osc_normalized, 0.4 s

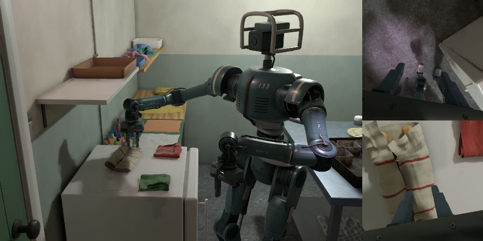R 431 -489 84, 0 1 -100, -73 69 0, 34. L 483 215 123, 0 0 -100, 3 -100 0, 67. Base. Camera 1286 964 773, -59 -74 -32, -78 63 0

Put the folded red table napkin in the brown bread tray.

[-0.042, 0.024, 0.000, 0.002, -0.001, -0.082, -0.03, 0.000, 0.000, 0.000, 0.000, 0.000, 0.000, -0.22, 0.000, 0.000, 0.000]
